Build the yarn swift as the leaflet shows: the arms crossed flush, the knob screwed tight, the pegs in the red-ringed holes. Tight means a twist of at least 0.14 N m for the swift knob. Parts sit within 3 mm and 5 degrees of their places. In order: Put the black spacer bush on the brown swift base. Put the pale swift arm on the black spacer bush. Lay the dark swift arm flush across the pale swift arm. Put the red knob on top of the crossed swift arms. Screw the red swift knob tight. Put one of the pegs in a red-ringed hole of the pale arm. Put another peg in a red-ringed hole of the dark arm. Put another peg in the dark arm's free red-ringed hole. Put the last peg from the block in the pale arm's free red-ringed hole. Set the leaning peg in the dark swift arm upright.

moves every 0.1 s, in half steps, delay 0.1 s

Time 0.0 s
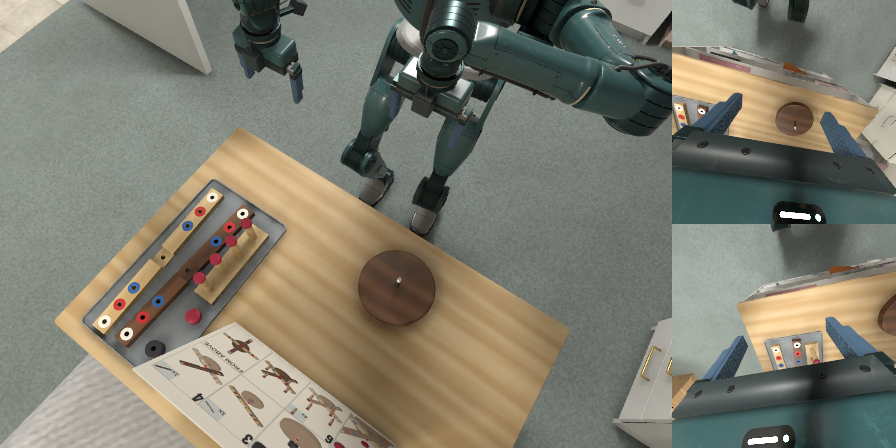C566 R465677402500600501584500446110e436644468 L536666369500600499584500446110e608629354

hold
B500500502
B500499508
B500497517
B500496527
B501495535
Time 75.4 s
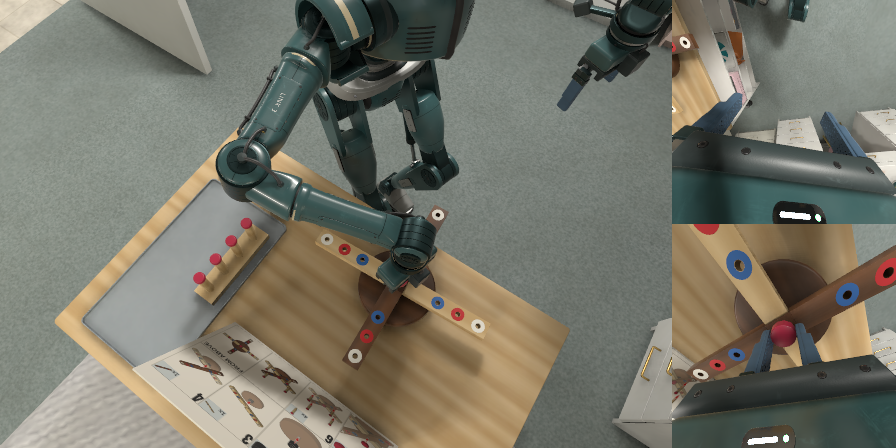C566 R529723315500600500577500564032e459656341 L614666388500600499582500557110e656630449

R500500500502586500500
R500500500502604498500
R500500502500608498500
R500500502502610498500e498496500
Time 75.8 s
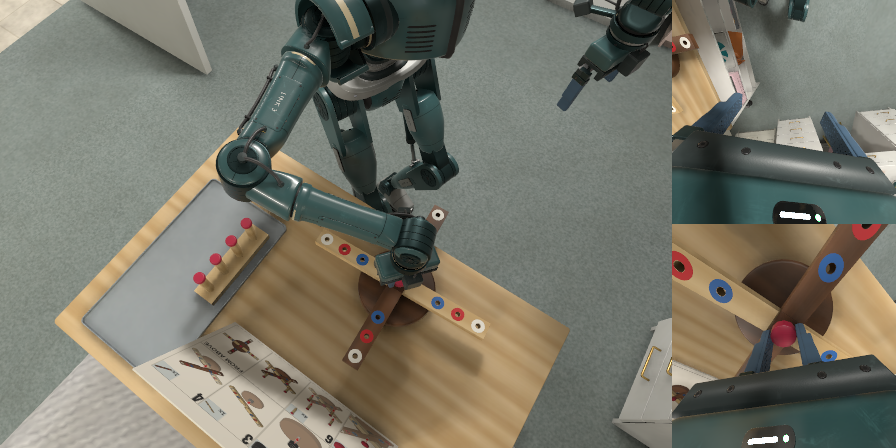C566 R529723315500600500598500517032e460656342 L614666388500600499582500557110e656629449

R500500502502608498500
R500500502500608498500
R500500502500608498500
R500500502500608498500
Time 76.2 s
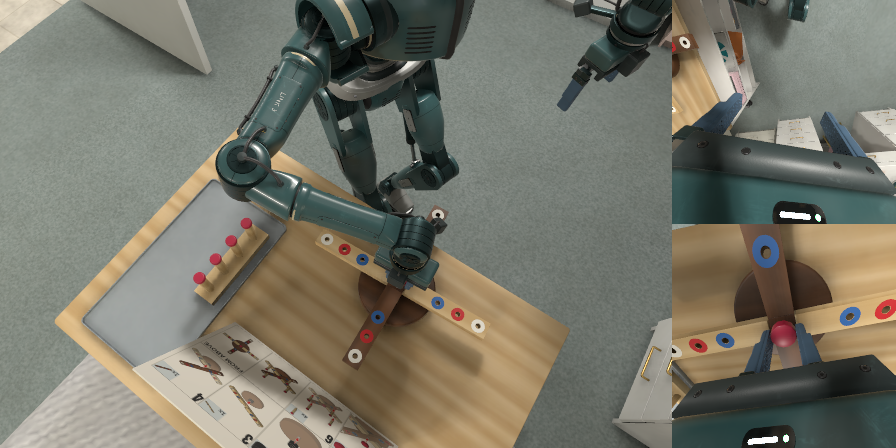C566 R529723315499600500580500441032e459656342 L614666388500600499582500557110e656630449

R500500502500608498500
R500500502500608498500e494498503
R500500502500608498500
R502500502500608498500
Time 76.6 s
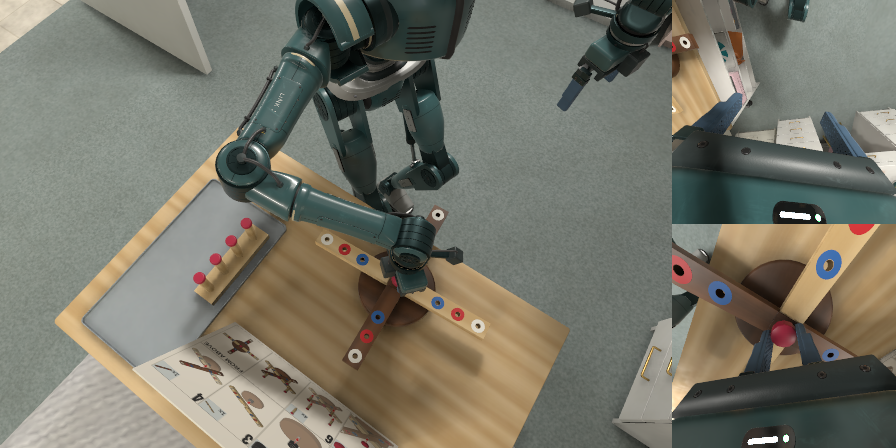C566 R529723315499600500523500403032e459656342 L614666388500600499582500557110e656629449

R502500502500610498500
R502500502500610498500e498498500
R502500502500608498500
R502500502500608498500
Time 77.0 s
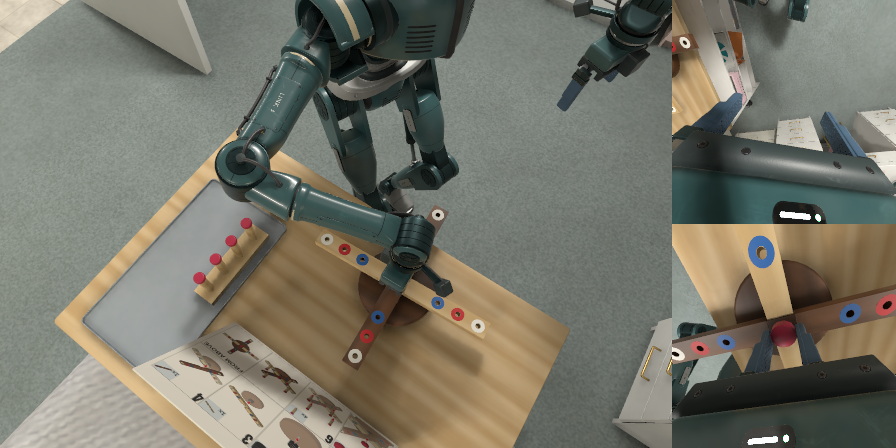C566 R529723316500600500437500422032e459656342 L614666388500600499582500557110e656630449

R502500502502606498500
R502500502502608498500
R502500502502608498500e500500500
R502500502502608498500
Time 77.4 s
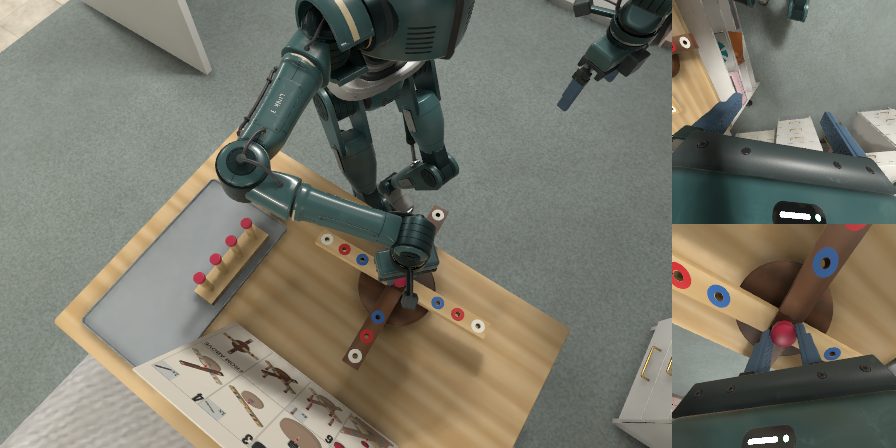C566 R529723316499600500400499491032e459657342 L614666388500600499582500557110e656630449

R502500502500608498500
R502500500500608498500
R502500500500608498500e500500500
R502500500500608498500
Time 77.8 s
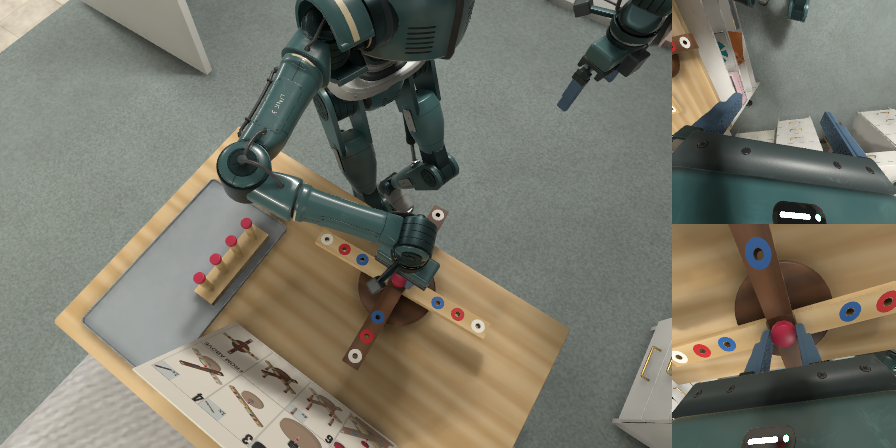C566 R529723316499600500424499565032e460658342 L614666388500600499582500557110e656630449

R502500500500602498500
R502500500500564498500
R500500502500524498500
hold
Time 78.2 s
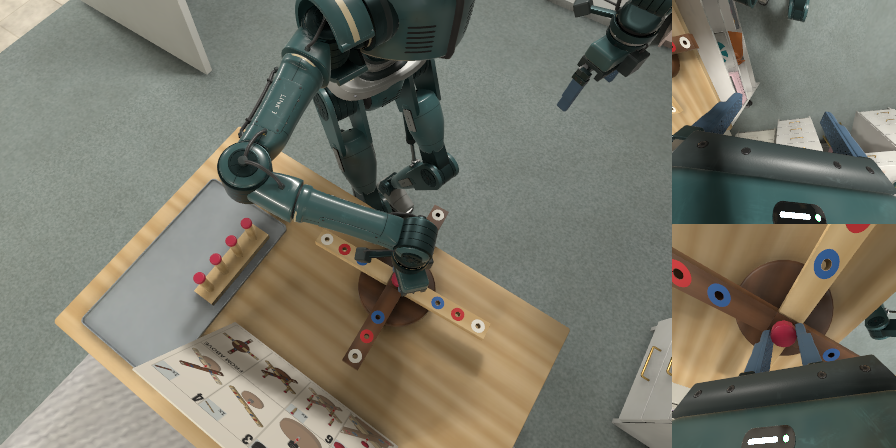C566 R529723315499600500482500598032e460658341 L614666388500600499582500557110e656629449

hold
R500500502500498498514
R500500502500498498508
R500500500
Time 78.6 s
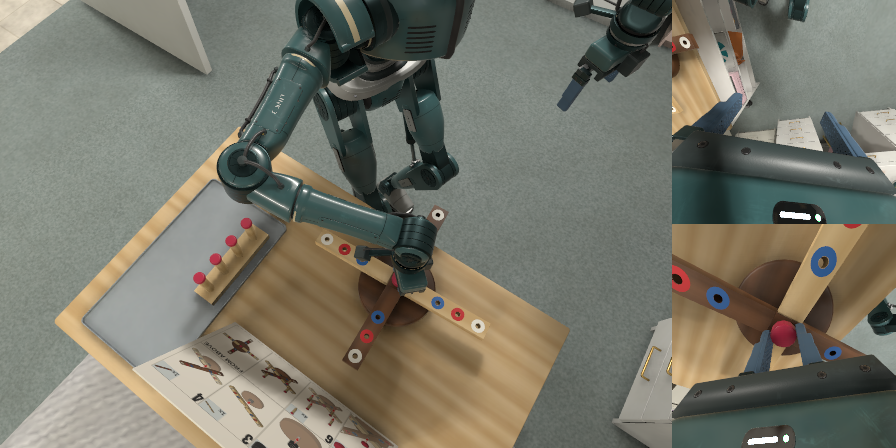C566 R530723316500600500483500599037e459658342 L614666388500600499582500557110e656629449

hold
R500500498500494500500
R500500500500458500500e504492498
R500500500498418502500
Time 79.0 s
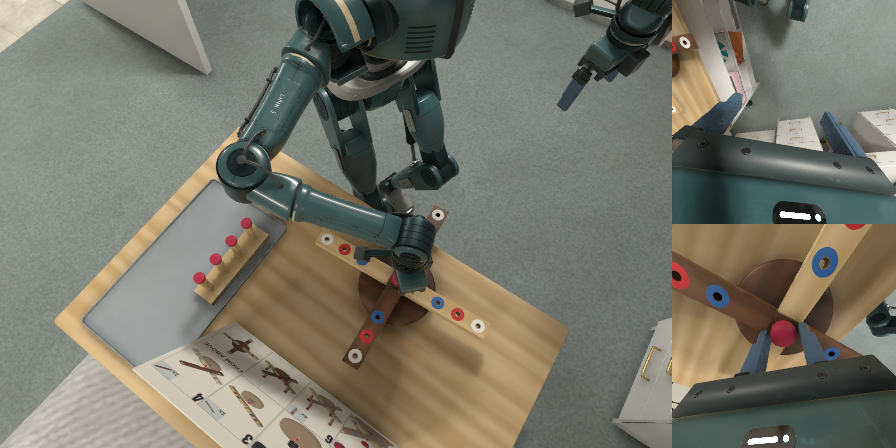C566 R530723316500600500478500598040e459658342 L614666388500600499582500557110e656629449

R500500500498398502500
R498500502500394500500
R498500500500394500500
R498500500498394500500
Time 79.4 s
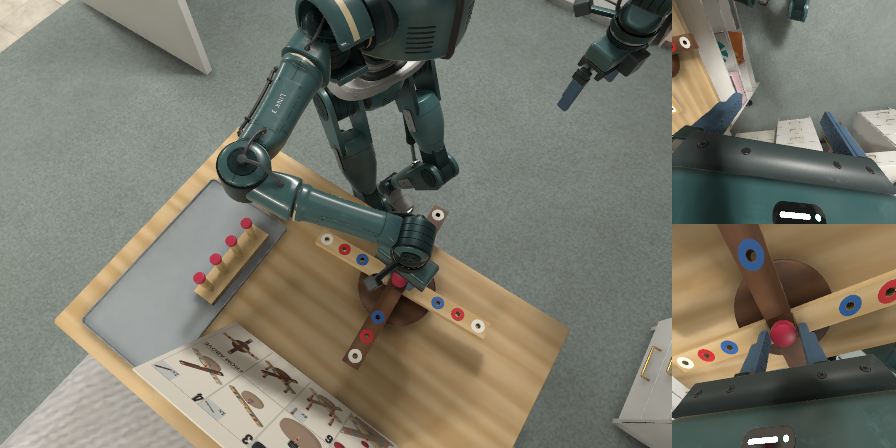C566 R529723316500600500417500556040e459657342 L614666388500600499582500557110e656630449

R498500500498394500500
R498500500500394500500e498492500
R498500500500396502500
R500500498498396500500
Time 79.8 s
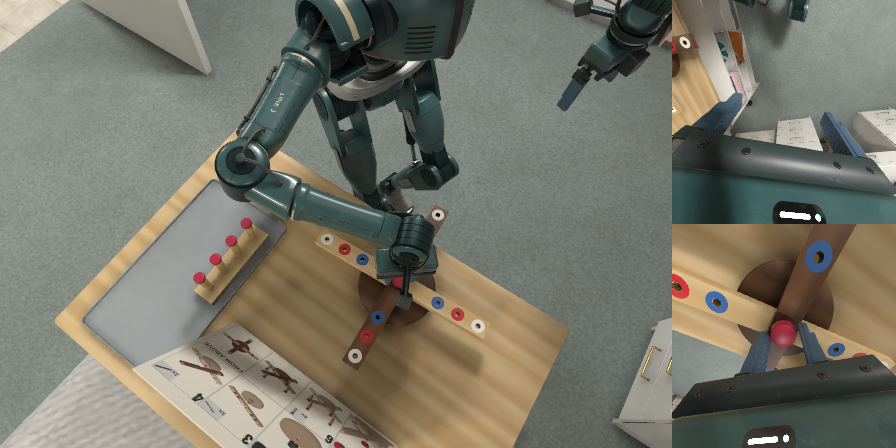C566 R529723316500600500402500481040e459657342 L614666388500600499582500557110e656630449

R500500498498394500500
R500500498500394500500
R500500500500396502500
R500500500498396500500e500496500
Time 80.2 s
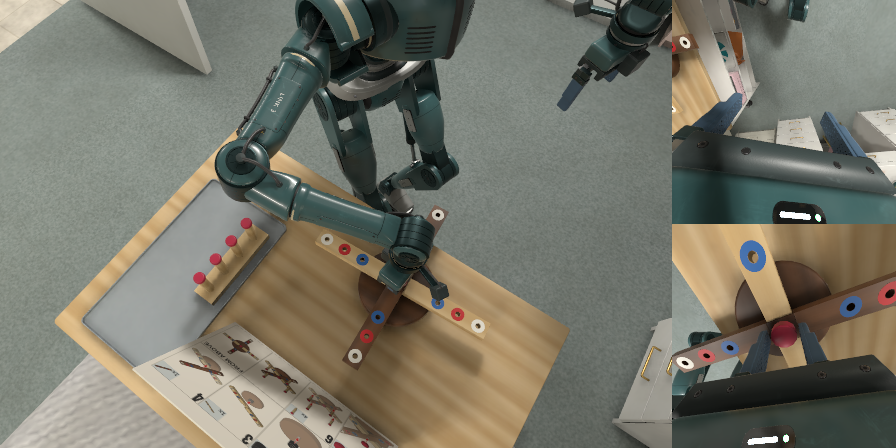C566 R529723316500600500444500417040e459657342 L614666388500600499582500557110e656630449

R500500500498394500500
R498500498500394500500
R500500498500394502500
R500500498500394502500
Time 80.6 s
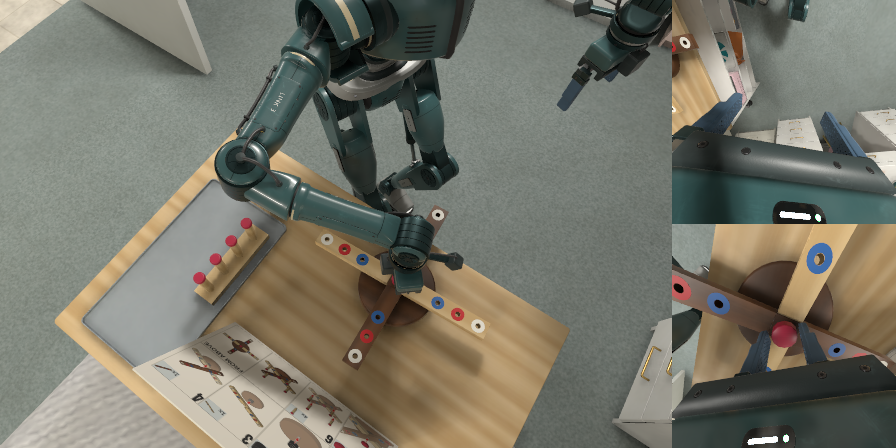C566 R529723315500600500519500402040e459656342 L614666388500600499582500557110e656629449

R502500500500394500500e504492498
R502500500500394500500
R502498500498396500500
R500500500498394500500
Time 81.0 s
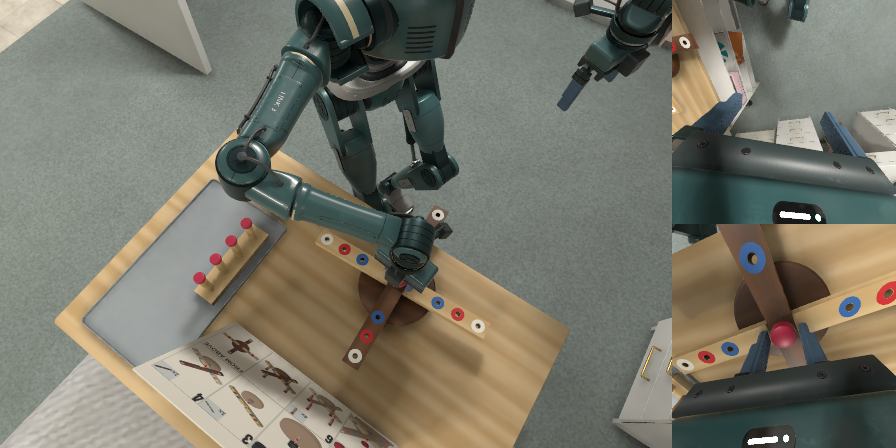C566 R529723315500600500583500444040e459656342 L614666388500600499582500557110e656630449

R500500500500394500500
R502500500500402502500
R502500500500438502500
R500500500500478500500
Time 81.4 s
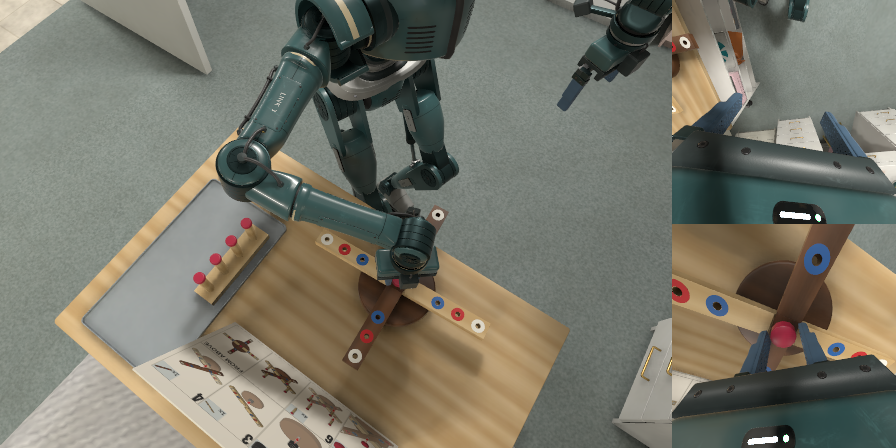C566 R529723315500600500600500507040e459656342 L614666388500600499582500557110e656630449

hold
R500500500500500500480
hold
hold
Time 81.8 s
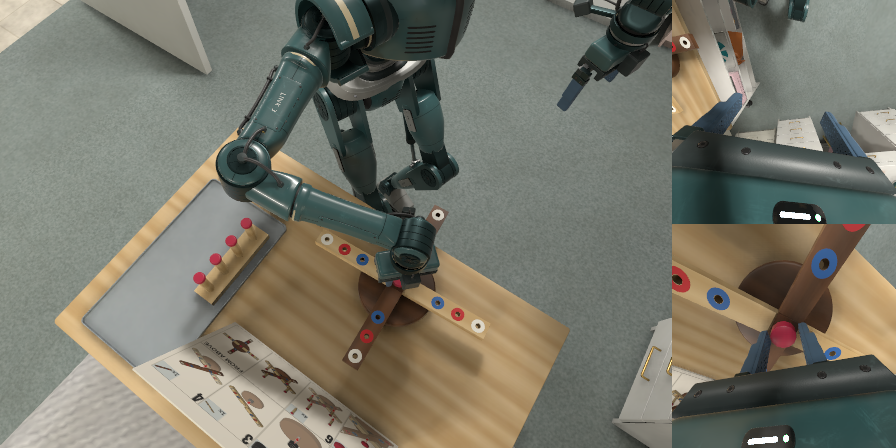C566 R529723315500600500598500517035e459656342 L614666388500600499582500557110e656630449

hold
R502500500500508500500
R500500500500542498500
R500500500500580498500e498494500
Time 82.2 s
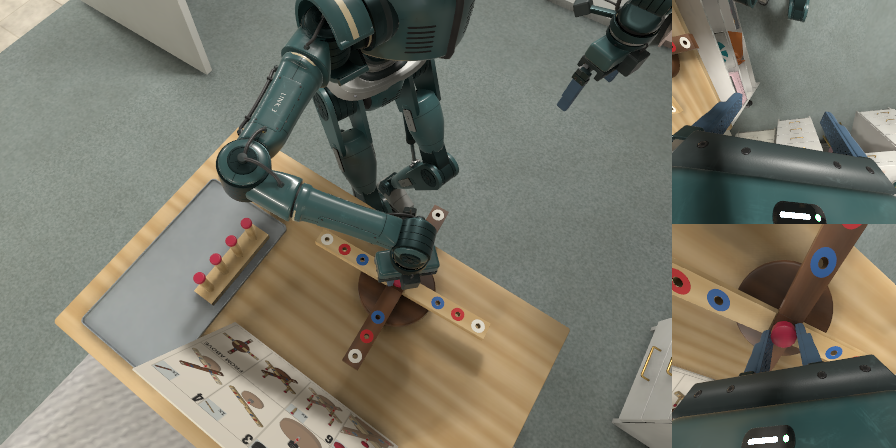C566 R529723315500600500599500511032e460656341 L614666388500600499582500557110e656630449

R500502500500598500500
R500502500500600498500
R500502500500600498500
R500502500502602498500
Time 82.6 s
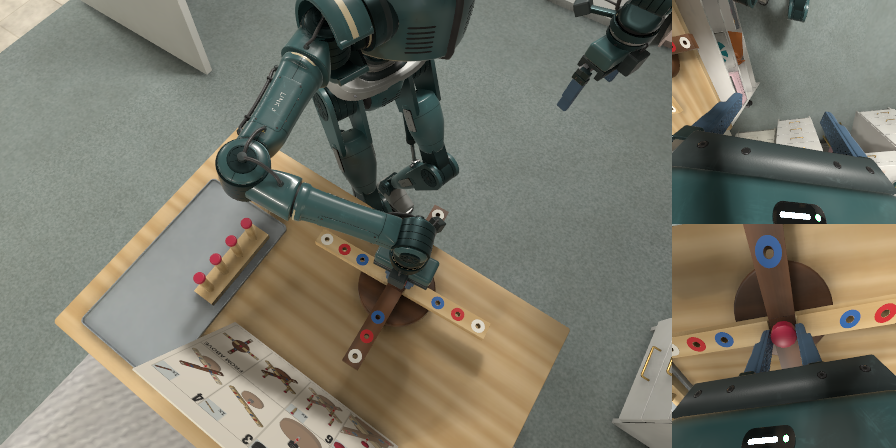C566 R529723315500600500583500444032e459656342 L614666388500600499582500557110e656630449

R500502500500602498500
R500504502500602498500
R500504502500602498500e500498500
R500504502500602498500
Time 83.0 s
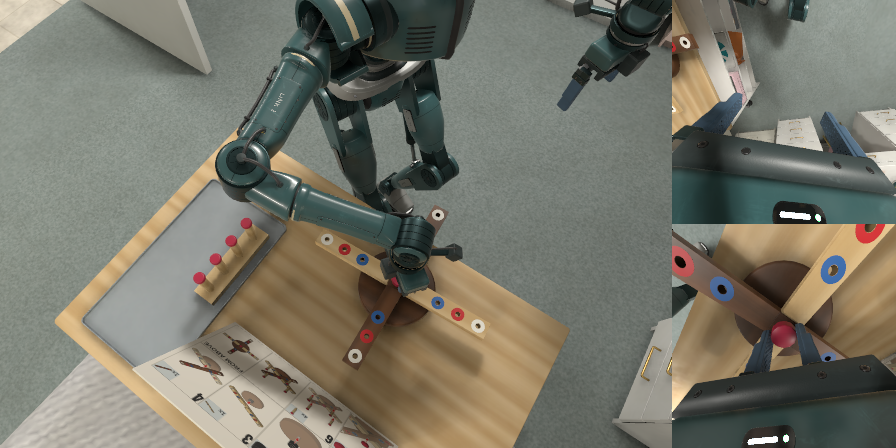C566 R529723315500600500522500402032e459657342 L614666388500600499582500557110e656630449

R500504502500602500500
R500504502502600500500
R500506502502602498500
R500506502500602498500e500498500
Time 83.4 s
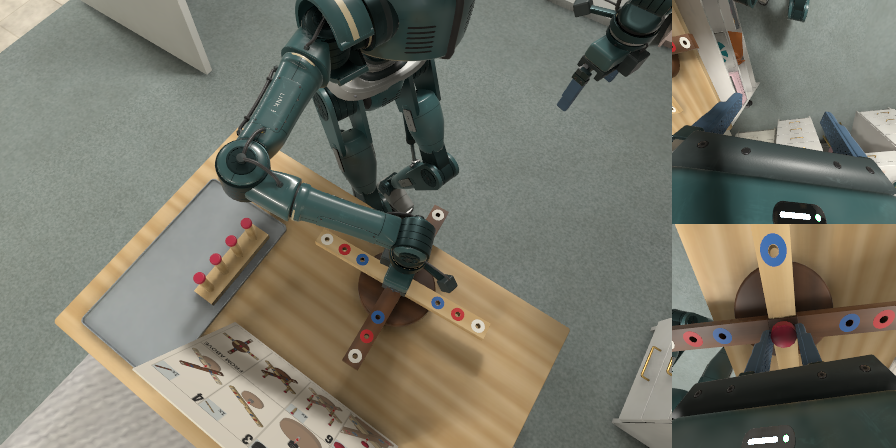C566 R529724315500600500449500414032e459657342 L614666388500600499582500557110e656630449

R500506502502602500500
R500506502502600500500
R500506502502600498500
R502508502502600498500
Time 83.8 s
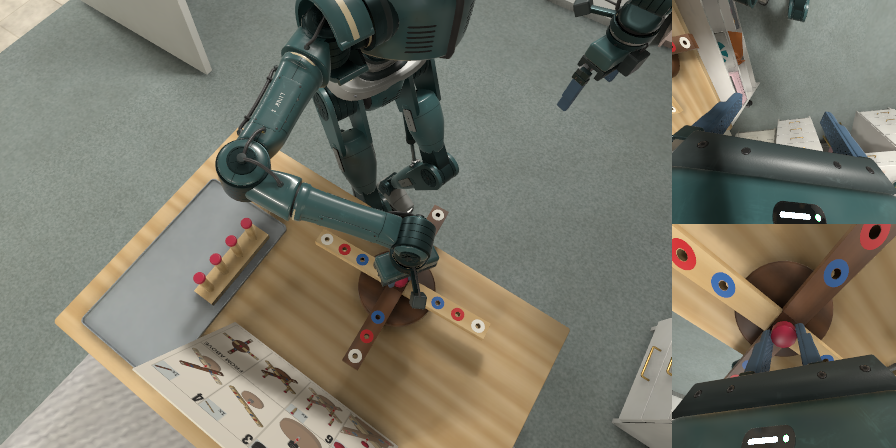C566 R529724316499600499404499473032e459657342 L614666389500600499582500557110e656629449

R502508502502602498500
R502508502502600498500
R502508502502590498500e498496500
R502508502502578498500
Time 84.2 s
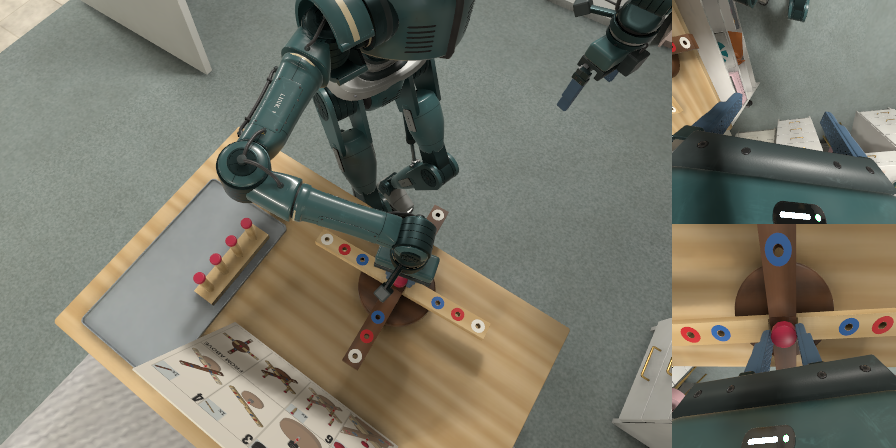C566 R529724316499600499411500545032e459658342 L614666389500600499582500557110e656629449

R502508502502566498500
R502508502502556498500
R502508502500546498500
R502506502500536500500
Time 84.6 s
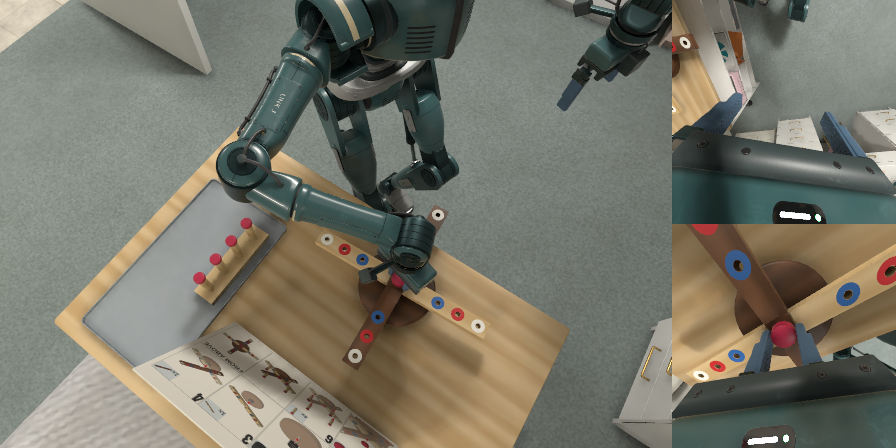C566 R529724316500600500439500580033e459657342 L614666389500600499582500557110e656630449

R500506500502522500500
hold
hold
R498502500
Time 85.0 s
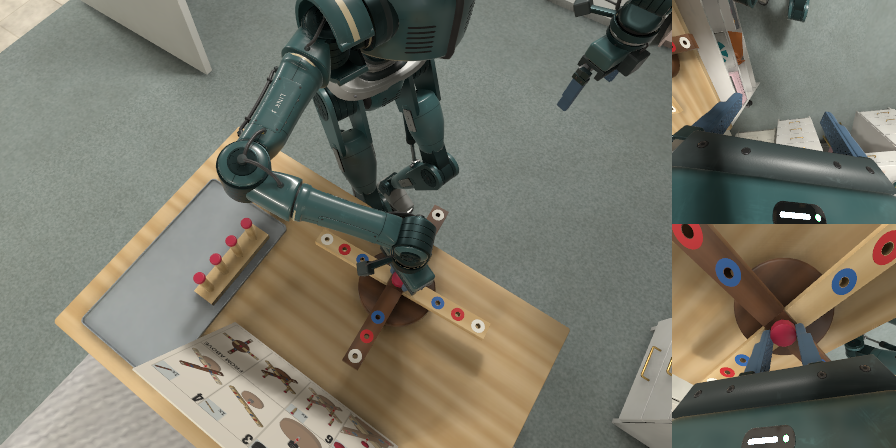C566 R530724316501600500450500586032e459657342 L614666389500600499582500557110e656630449

R498500500500502502514
R498498500500502502512
hold
hold
R500496500
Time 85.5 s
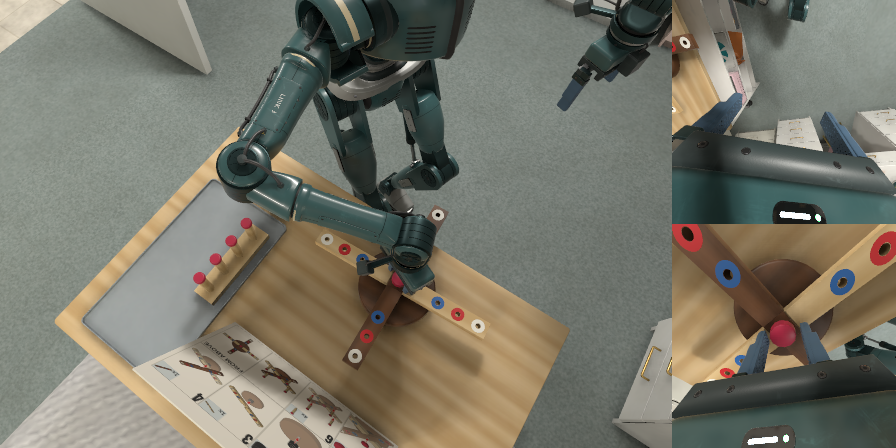C566 R529724316500600500450500587044e459657342 L614666388500600499582500557110e656630449

R500476500
R492454503500498500500
R461450514500488500500
R428460525500476500504
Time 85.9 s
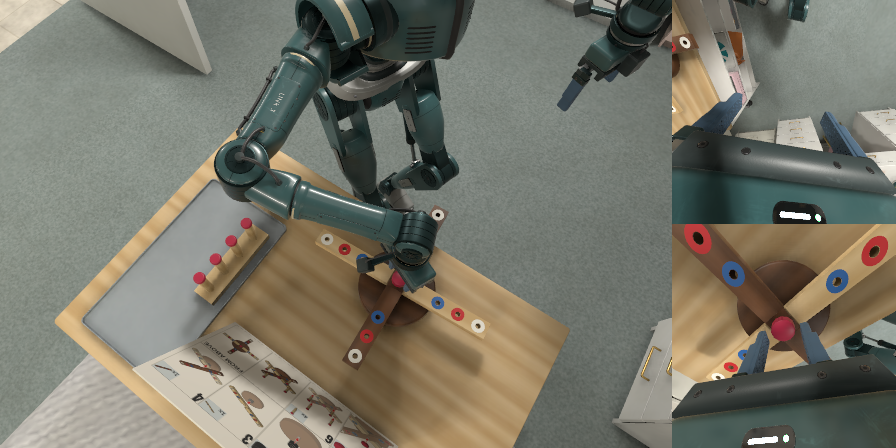C566 R529718316500600500450500587044e458656342 L614666388500600499582500557110e656630449

R407476534500468500500
R399490536500466500500
R397496537500466500497
R397498537500466502500
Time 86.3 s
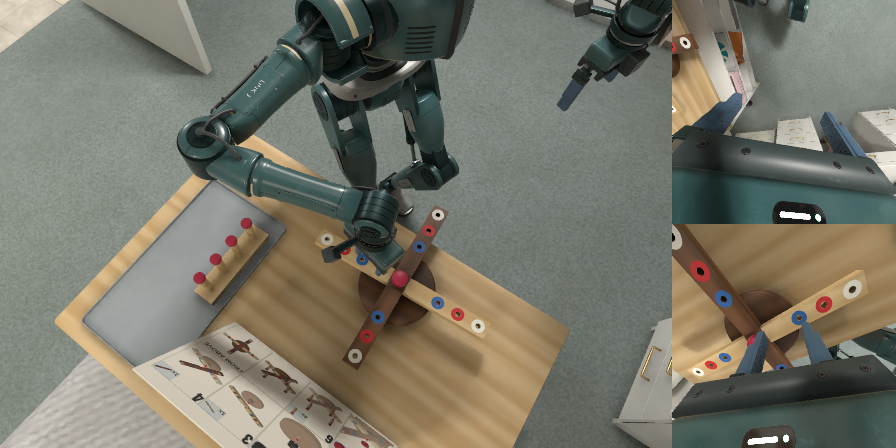C566 R511712322500600499433501574048e441654353 L614666388500600499582500557110e656630449

R395498539500466502500
R395498539502466502500
R395496539502464502500e442496598
R397496537500464500500e450502604
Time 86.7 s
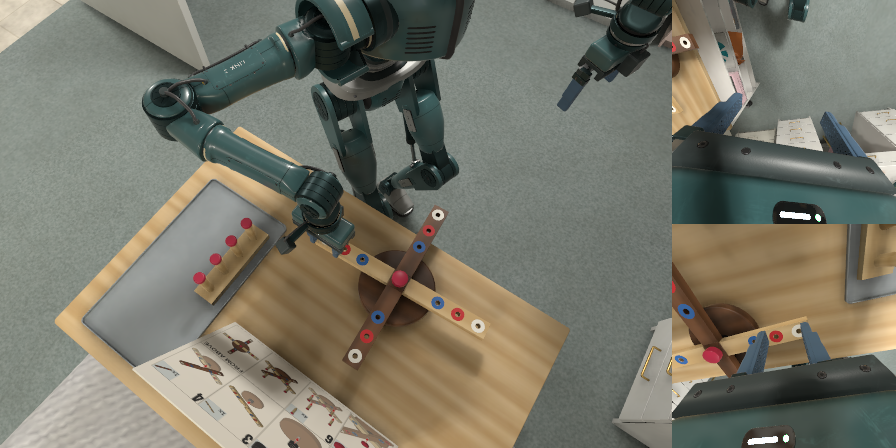C566 R488712331500600500416500555045e425652373 L614666388500600499582500557110e656630449

R397498537500466500500e459502609
R397498537500466502500e470500604
R395496537500464502500
R403496536500466502500
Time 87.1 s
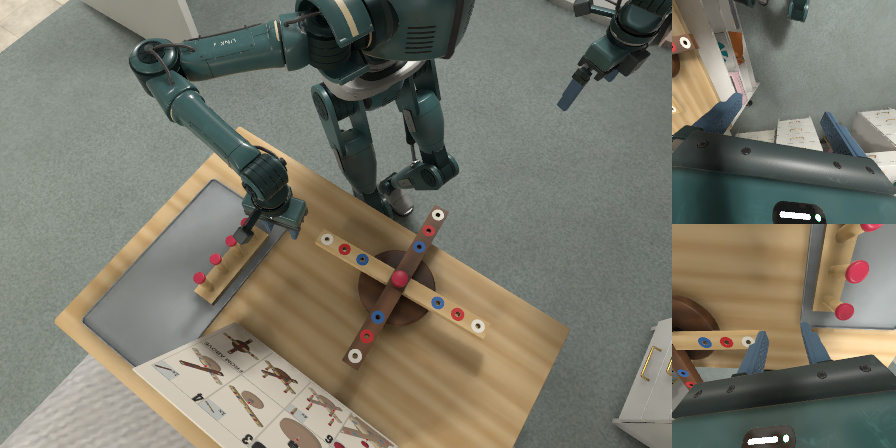C566 R466711339500600500405500531045e416653396 L614666388500600499582500557110e656630449

R422498528500474502500
R446498520500482500500
R471500509500490500500
R492500503
